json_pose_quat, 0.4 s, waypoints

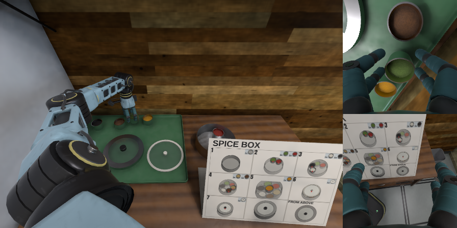R 442 -198 296, 60 43 -67, 61 -79 4, 112, tips 19 -66 131, 19 66 131, -19 66 131, -19 -66 131. L 381 656 68, -5 2 -100, 30 96 0, 48, tips 19 33 131, 19 -31 131, -19 -35 131, -19 35 131. Base. Head 45 42. Camera 112 61 636, 52 52 -67, 71 -71 0
{"right": {"position": [0.442, -0.198, 0.296], "rotation": [0.113, -0.864, -0.300, -0.387], "gripper": 0.112, "thumb": [0.019, -0.066, 0.131], "index": [0.019, 0.066, 0.131], "middle": [-0.019, 0.066, 0.131], "ring": [-0.019, -0.066, 0.131]}, "left": {"position": [0.381, 0.656, 0.068], "rotation": [0.026, -0.150, -0.988, -0.004], "gripper": 0.048, "thumb": [0.019, 0.033, 0.131], "index": [0.019, -0.031, 0.131], "middle": [-0.019, -0.035, 0.131], "ring": [-0.019, 0.035, 0.131]}, "base": [0.000, 0.000, 0.000], "head": [0.785, 0.734]}

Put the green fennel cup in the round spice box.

{"right": {"rotation": [0.113, -0.864, -0.300, -0.388]}, "left": {"position": [0.415, 0.607, 0.125], "rotation": [0.026, -0.350, -0.936, -0.010], "gripper": 0.050, "thumb": [0.019, 0.032, 0.131], "index": [0.019, -0.033, 0.131], "middle": [-0.019, -0.029, 0.131], "ring": [-0.019, 0.030, 0.131]}}
